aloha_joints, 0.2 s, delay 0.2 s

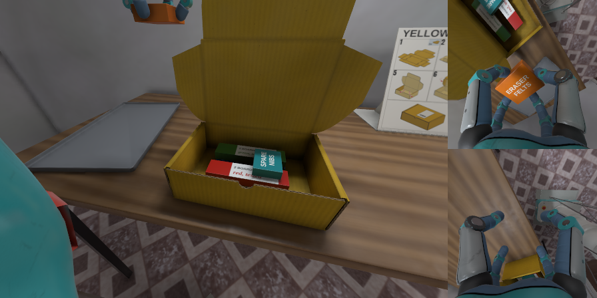R joints 94 60 -90 116 -83 74 117, 407 -198 924, 0 -1 -100, -72 70 0, 79, tips 0 -46 123, 46 0 123, 0 46 123, -46 0 123. L joints 90 94 -65 134 -65 92 -87, 310 320 1054, 0 1 -100, -85 -52 0, 55, tips 0 34 123, 34 0 123, 0 -34 122, -23 0 122. Torso joints 414. Base. Head 40 36. Camera 144 56 1022, 62 52 -58, 64 -77 0
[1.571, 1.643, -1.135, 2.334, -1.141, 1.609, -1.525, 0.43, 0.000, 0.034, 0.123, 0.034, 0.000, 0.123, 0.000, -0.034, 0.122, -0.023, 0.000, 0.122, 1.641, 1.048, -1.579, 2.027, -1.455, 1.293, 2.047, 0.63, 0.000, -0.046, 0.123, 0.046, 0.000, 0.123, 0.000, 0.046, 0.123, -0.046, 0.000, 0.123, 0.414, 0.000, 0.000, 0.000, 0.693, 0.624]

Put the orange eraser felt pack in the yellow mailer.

[1.592, 1.296, -1.173, 2.307, -1.241, 1.565, -1.260, 0.32, 0.000, 0.021, 0.119, 0.014, 0.000, 0.116, 0.000, -0.015, 0.117, -0.005, 0.000, 0.114, 1.641, 1.047, -1.579, 2.027, -1.455, 1.293, 2.048, 0.63, 0.000, -0.047, 0.123, 0.047, 0.000, 0.123, 0.000, 0.046, 0.123, -0.046, 0.000, 0.123, 0.414, 0.000, 0.000, 0.001, 0.691, 0.624]
